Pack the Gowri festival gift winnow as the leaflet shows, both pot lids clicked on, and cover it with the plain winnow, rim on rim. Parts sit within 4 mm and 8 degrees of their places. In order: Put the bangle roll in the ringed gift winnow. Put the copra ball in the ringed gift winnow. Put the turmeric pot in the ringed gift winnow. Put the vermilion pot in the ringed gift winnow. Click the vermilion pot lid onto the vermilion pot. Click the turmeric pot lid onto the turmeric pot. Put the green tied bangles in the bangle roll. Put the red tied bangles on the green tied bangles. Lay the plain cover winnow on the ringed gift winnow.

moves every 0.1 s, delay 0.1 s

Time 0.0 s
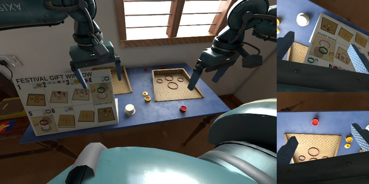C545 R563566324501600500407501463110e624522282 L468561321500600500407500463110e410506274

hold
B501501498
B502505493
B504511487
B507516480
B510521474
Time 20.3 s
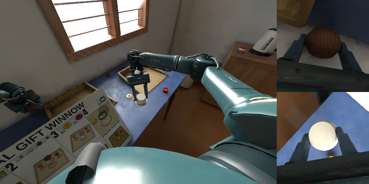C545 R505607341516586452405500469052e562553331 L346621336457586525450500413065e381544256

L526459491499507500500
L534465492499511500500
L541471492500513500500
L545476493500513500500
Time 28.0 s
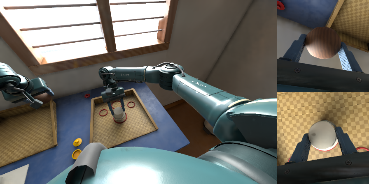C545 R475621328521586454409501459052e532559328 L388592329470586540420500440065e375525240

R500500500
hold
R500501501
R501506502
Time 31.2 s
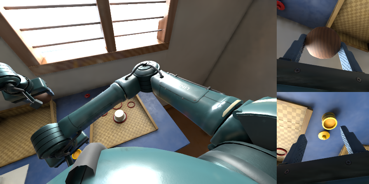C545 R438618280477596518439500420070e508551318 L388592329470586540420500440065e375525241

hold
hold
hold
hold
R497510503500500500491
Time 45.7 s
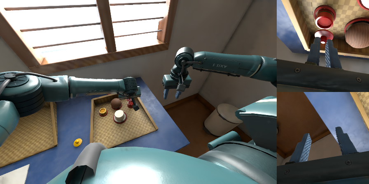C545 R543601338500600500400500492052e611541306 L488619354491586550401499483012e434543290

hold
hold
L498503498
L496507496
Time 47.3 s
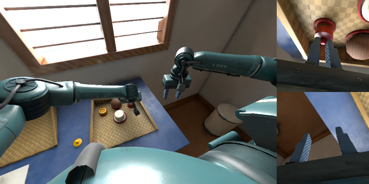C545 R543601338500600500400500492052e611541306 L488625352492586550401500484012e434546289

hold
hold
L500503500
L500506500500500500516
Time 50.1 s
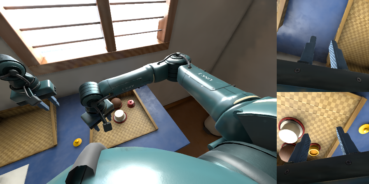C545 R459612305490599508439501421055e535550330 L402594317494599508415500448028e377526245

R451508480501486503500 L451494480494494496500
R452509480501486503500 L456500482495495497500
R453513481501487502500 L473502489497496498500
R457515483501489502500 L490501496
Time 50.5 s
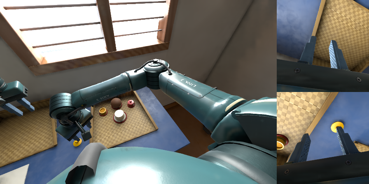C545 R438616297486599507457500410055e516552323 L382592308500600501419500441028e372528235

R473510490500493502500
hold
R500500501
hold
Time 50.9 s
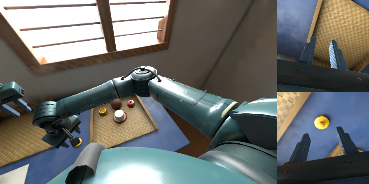C545 R428619293484599506465500406055e506554316 L381592308500600500420500440028e372528234

R499503501500500500478
R498515502
R496527503
R496529503
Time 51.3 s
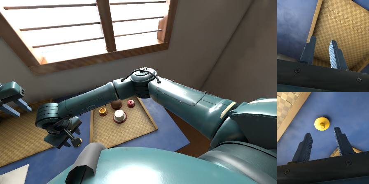C545 R428623294484599506465500406041e506556316 L381592308500600500420500440028e372528234

R497522502500500500463
R499513501
R499505501
hold
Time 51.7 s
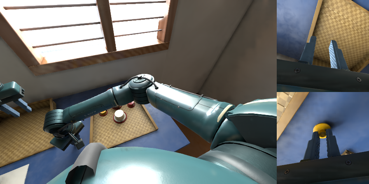C545 R427631294484599506465500406014e505560313 L381592308500600500420500440028e372528234

hold
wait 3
R500499500
R501489501
R502477504500501500500
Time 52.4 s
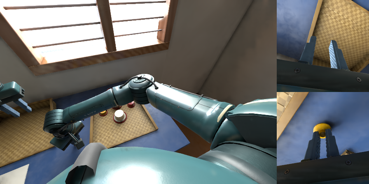C545 R427631294484599506465500406013e505560313 L381592308500600500420500440028e372528234

R506465512500505500500
R511461521500510500500
R516467532500514500500
R519478540500515500500e525491517
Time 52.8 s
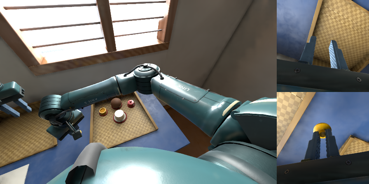C545 R430616301484598508455500410013e509553318 L381592308500600500420500440028e372528234

R521488545500515500500
R523496547500514500500
R523502548500514499500
R522507546500515500500
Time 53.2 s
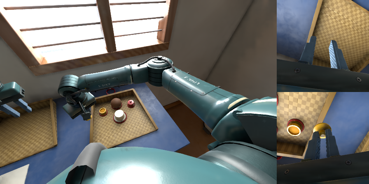C545 R439612320486598511437500422013e519551325 L381593308500600500420500440028e372529234

R520517541500514500500
R517524534500513500500
R510518520
R503507507
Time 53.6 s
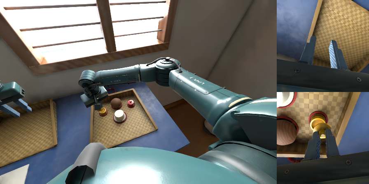C545 R447620337489599513423500436013e527553327 L381593308500600500420500440028e372529234

hold
hold
R500500500500501500500
hold
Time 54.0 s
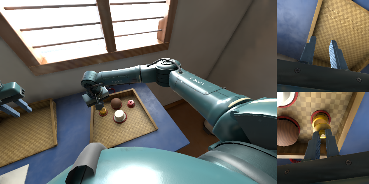C545 R447620337489598513423500436013e527554327 L381593308500600500420500440028e372529234

R501501500
R502504500
R503508500
R502510500
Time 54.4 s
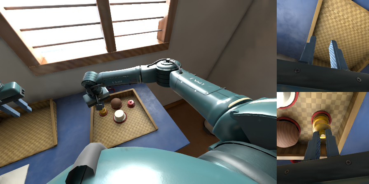C545 R448621337489598513423500437013e528554327 L381593308500600500420500440028e372529234

R501510500
R500509500
R499508500
R499508500
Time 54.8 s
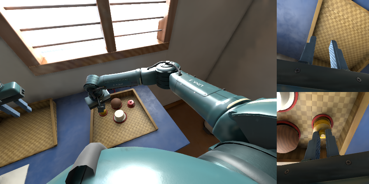C545 R448625337489598513422500437013e528556327 L381593308500600500420500440028e372529234

R500510500
hold
R500505500
R501499500
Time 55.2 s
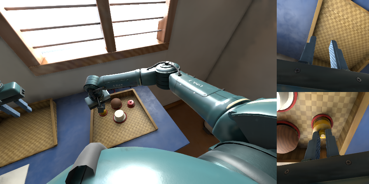C545 R448625338488598514423500437013e527557327 L381593308500600501420500440028e372529234

R501496500
R500496500
hold
hold
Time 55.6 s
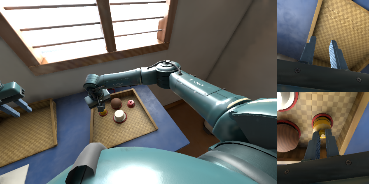C545 R448624337489598513422500437013e528556327 L381593308500600500420500440028e372529234

hold
R500502500
R500504500500500500515
hold
hold
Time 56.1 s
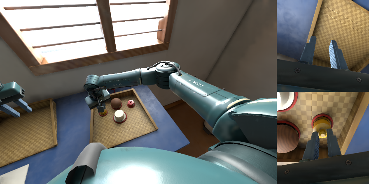C545 R448625337489598513422500437022e528556327 L381593308500600500420500440028e372529234

hold
R500498500
R502487500
R505474501
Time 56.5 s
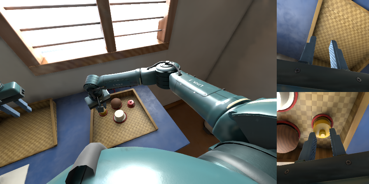C545 R448625337489598513423500437028e528556327 L381593308500600500420500440028e372529234

R516465503500502500500
R529463505500505500500
R542472508500507500500
R549483509500507499500
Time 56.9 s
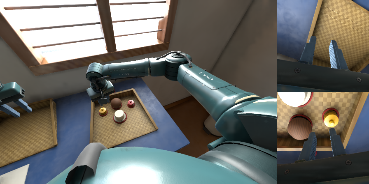C545 R457610339489598514420500441028e535549331 L381593308500600500420500440028e372529234

R553491510500507499500
R554493510500507499500
R555494510500507500500
R555494510500507500500
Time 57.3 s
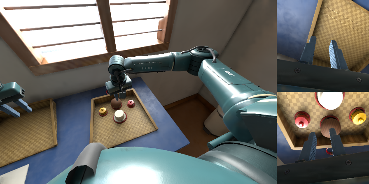C545 R479606343491598515414500449028e556546333 L381593308500600500420500440028e372529234

R554495510500507499500
R553496510500507499500
R553500509499507500500
R548504509499506500500
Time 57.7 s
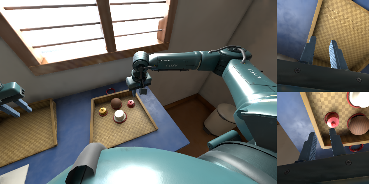C545 R502604347493598516409500458028e578544329 L381593308500600500420500440028e372529234

R530505505500504499500
R510502502
hold
R500500500500500500500
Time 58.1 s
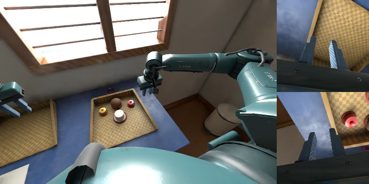C545 R513605349494598516407500463028e589544324 L381593308500600500420500440028e372529234

hold
R500500500
hold
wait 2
B499502499
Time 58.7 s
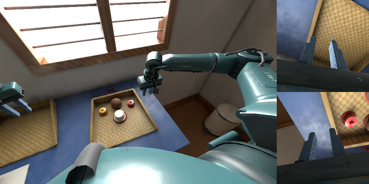C545 R513605349494598516407500463028e589544324 L381593308500600500420500440028e372529234

B498505498
B497508496
B496510495
B495512494
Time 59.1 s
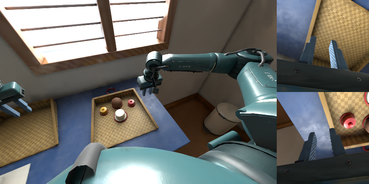C545 R513605349494598516407500463028e590544324 L381593308500600500420500440028e372529234

B494514493
B494517492
B493519491
B492521490
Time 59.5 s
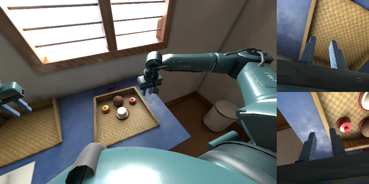C545 R513605349494598516407500463028e590544325 L381593308500600500420500440028e373529234

B490523489
B490526488
B489528487
B489529486
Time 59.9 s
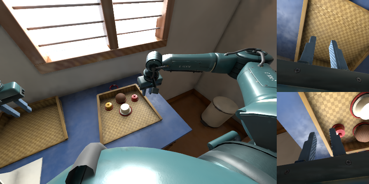C545 R513605349494598516407500463028e590544325 L381593308500600500420500440028e373529234

B488530485
B488532484
B487534484
B486536483
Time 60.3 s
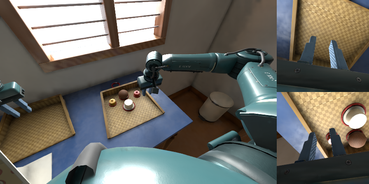C545 R513605349494598516407500463028e590544326 L381593308500600500420500440028e373529234

B486537483
B486538482
B485538481
B485539481
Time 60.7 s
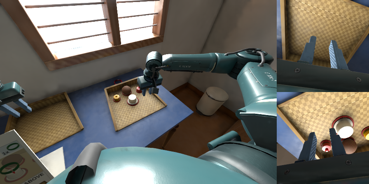C545 R513605349494598516407500463028e590544326 L381593308500600500420500440028e374529234

B485540481
B484541481
B484541480
B484541480
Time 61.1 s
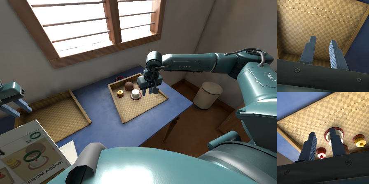C545 R513605349494598516407500463028e590544326 L381593308500600500420500440028e374528235

B484541480
B484542480
B485541481
B485541481
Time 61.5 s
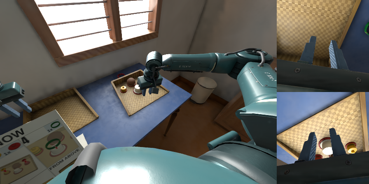C545 R513605349494598516407500463028e590544326 L381593308500600500420500440028e374529235

B485540481
B485539481
B485538481
B485538482
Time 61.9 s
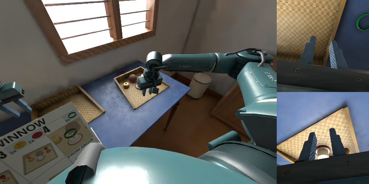C545 R513605349494598516407500463028e590544326 L381593308500600500420500440028e374529235

B486537483
B487535483
B487533484
B487532484
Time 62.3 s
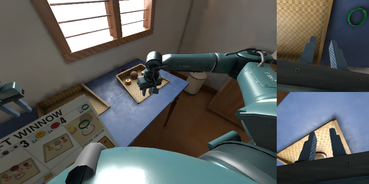C545 R513605349494598516407500463028e589544324 L381593308500600500420500440028e372529234

B488531485
B489529486
B490527487
B490525488
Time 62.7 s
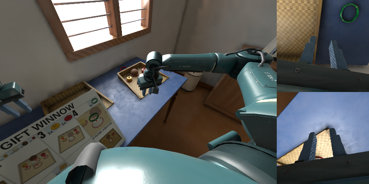C545 R513605349494598516407500463028e590544325 L381593308500600500420500440028e373529234

B491523489
B492521490
B493519491
B493516492
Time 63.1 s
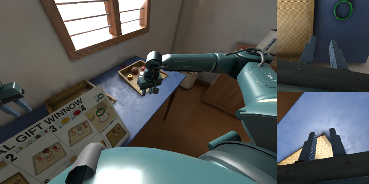C545 R513605349494598516407500463028e590544325 L381593308500600500420500440028e373529234

B494514494
B495511495
B497509495
B498507496
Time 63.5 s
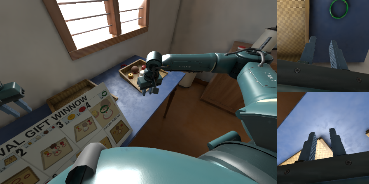C545 R513605349494598516407500463028e590544324 L381593308500600500420500440028e372529234

B498505498
hold
hold
hold
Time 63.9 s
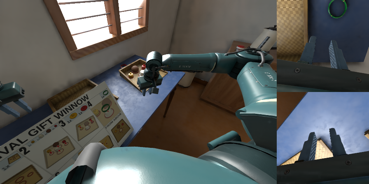C545 R513605349494598516407500463028e589544324 L381593308500600500420500440028e372529234

hold
hold
L500518489500500500524
L501537478500500500540
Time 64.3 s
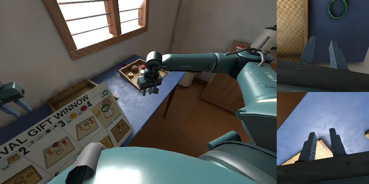C545 R513605349494598516407500463028e589544324 L381593308500600501420500440029e372529234

L501546472500499500540
L501545473500499500540
L501546475500500500540
L501544479500500500535
